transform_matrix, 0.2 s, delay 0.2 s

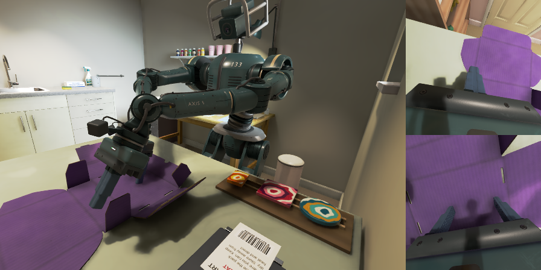R 597 -7 17, 31 1 -95, 2 -100 0, 90. L 752 152 86, 59 1 -81, 2 -100 0, 0. Base. Camera 864 506 342, -73 -60 -32, -65 76 4
right matrix: 0.949 0.025 0.313 0.597 0.024 -1.000 0.007 -0.007 0.313 0.001 -0.950 0.017; gripper: 0.090
left matrix: 0.809 0.025 0.587 0.752 0.021 -1.000 0.014 0.152 0.588 0.001 -0.809 0.086; gripper: 0.000
base: 0.000 0.000 0.000

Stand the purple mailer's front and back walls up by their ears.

right matrix: 0.952 0.025 0.306 0.596 0.027 -1.000 0.000 -0.008 0.306 0.009 -0.952 -0.004
left matrix: 0.810 0.025 0.586 0.742 0.021 -1.000 0.013 0.154 0.586 0.001 -0.810 0.077
